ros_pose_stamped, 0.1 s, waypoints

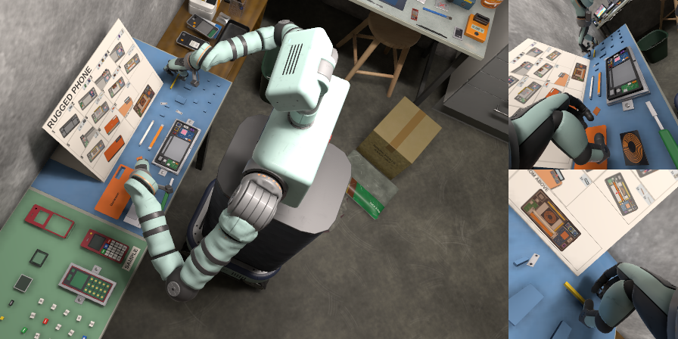R 459 -216 827, 0 0 -100, 100 0 0, 6, tips 14 26 91, 15 53 92, 6 36 62. L 373 179 863, -1 1 -100, -56 83 2, 14, tips 14 -21 91, 14 -58 92, 5 -36 62. Base. Camera 80 625 2297, -1 -40 -92, -91 -38 17
right_pose: {position: {x: 0.4589, y: -0.2161, z: 0.8266}, orientation: {x: 0.706, y: 0.708, z: 0.001, w: 0.001}}
right_gripper: {position: 0.0061}
right_thumb: {thumb_x: 0.0145, thumb_y: 0.0258, thumb_z: 0.0907}
right_index: {index_x: 0.0150, index_y: 0.0526, index_z: 0.0919}
right_middle: {middle_x: 0.0057, middle_y: 0.0363, middle_z: 0.0618}
left_pose: {position: {x: 0.3733, y: 0.1794, z: 0.8634}, orientation: {x: 0.292, y: -0.956, z: -0.007, w: 0.005}}
left_gripper: {position: 0.0141}
left_thumb: {thumb_x: 0.0143, thumb_y: -0.0205, thumb_z: 0.0908}
left_index: {index_x: 0.0144, index_y: -0.0583, index_z: 0.0917}
left_middle: {middle_x: 0.0053, middle_y: -0.0362, middle_z: 0.0622}
base: {forward: 0.0000, left: 0.0000, turn_left: 0.000}

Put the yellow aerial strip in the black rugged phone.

right_pose: {position: {x: 0.4591, y: -0.2161, z: 0.8263}, orientation: {x: 0.705, y: 0.709, z: 0.001, w: 0.001}}
right_gripper: {position: 0.0053}
right_thumb: {thumb_x: 0.0144, thumb_y: 0.0262, thumb_z: 0.0905}
right_index: {index_x: 0.0149, index_y: 0.0524, index_z: 0.0919}
right_middle: {middle_x: 0.0057, middle_y: 0.0363, middle_z: 0.0619}
left_pose: {position: {x: 0.3747, y: 0.1965, z: 0.8621}, orientation: {x: 0.341, y: -0.940, z: 0.001, w: -0.002}}
left_gripper: {position: 0.0137}
left_thumb: {thumb_x: 0.0143, thumb_y: -0.0204, thumb_z: 0.0908}
left_index: {index_x: 0.0145, index_y: -0.0576, index_z: 0.0917}
left_middle: {middle_x: 0.0053, middle_y: -0.0364, middle_z: 0.0614}
